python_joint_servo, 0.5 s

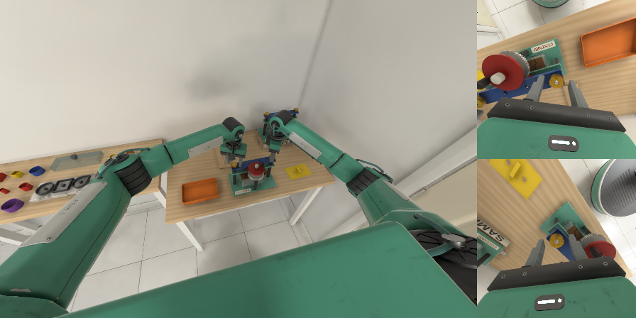R joints 44 40 -42 91 -124 102 153, 621 -318 994, 0 0 -100, -86 50 0, 50. L joints 71 -2 -85 66 -110 87 -139, 617 -117 995, 1 0 -100, 44 90 0, 50. Torso joints 797. Base. Camera 133 -21 1585, 64 -16 -75, -24 -97 0
right.servo_j([0.767, 0.700, -0.742, 1.584, -2.168, 1.774, 2.664])
right.gripper.move(0.050)
left.servo_j([1.244, -0.030, -1.484, 1.147, -1.920, 1.514, -2.428])
left.gripper.move(0.050)
torso.move(0.797)
base.move(0.000, 0.000, 0.000)

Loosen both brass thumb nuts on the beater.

right.servo_j([0.749, 0.685, -0.728, 1.572, -2.193, 1.774, 2.792])
right.gripper.move(0.004)
left.servo_j([1.243, -0.036, -1.505, 1.130, -1.910, 1.494, -2.577])
left.gripper.move(0.000)
